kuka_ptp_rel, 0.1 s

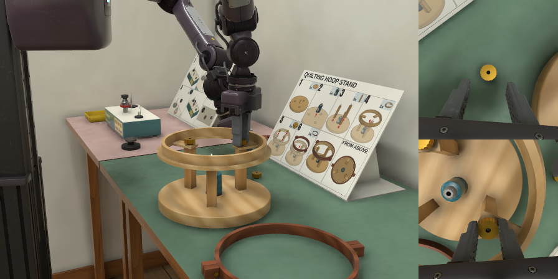R joints 105 6 -132 97 -48 10 -139, 435 -27 157, 0 0 -100, 66 75 0, 26. L joints 77 40 -121 99 -28 -26 -70, 487 130 64, 37 -19 -91, -46 -89 0, 46. Torso joints 879. Base. Camera 218 -1120 471, 12 95 -27, 99 -13 0

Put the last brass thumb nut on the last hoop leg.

R: PTP_REL {A1 -1.53, A2 1.17, A3 2.00, A4 -0.39, A5 -2.22, A6 -1.12, A7 10.00}
R: GRIP(12.1)
